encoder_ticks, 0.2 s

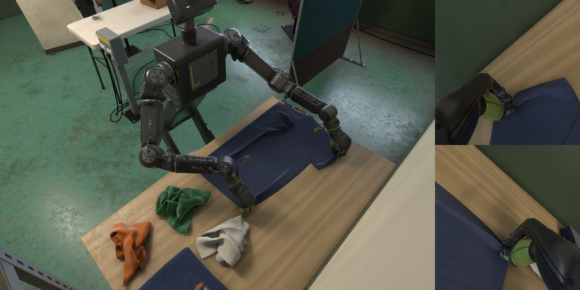R joints 46 39 -58 89 31 -63 47, 571 -210 816, 0 0 -100, 100 0 0, 0, tips 15 37 125, 22 51 126, 5 53 126, -13 47 121, -28 49 109. L joints 51 21 -30 48 31 -52 7, 688 293 817, 3 0 -100, -100 0 -3, 0, tips 14 -37 125, 21 -50 126, 6 -49 126, -13 -47 122, -27 -49 109. Torso joints 437. Base. Camera 920 -639 1849, -50 42 -76, 68 73 -5
2571,2489,1384,3063,2401,1335,2588,0,15,37,125,22,51,126,5,53,126,-13,47,121,-28,49,109,2625,2292,1708,2594,2402,1453,2132,0,14,-37,125,21,-50,126,6,-49,126,-13,-47,122,-27,-49,109,437,0,0,2048

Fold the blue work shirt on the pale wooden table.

2566,2495,1385,3072,2394,1337,2593,0,20,73,107,19,29,115,5,42,120,-13,47,122,-28,49,109,2619,2303,1709,2633,2395,1427,2146,0,19,-73,107,19,-29,116,5,-38,120,-13,-46,122,-27,-49,109,437,0,0,2048
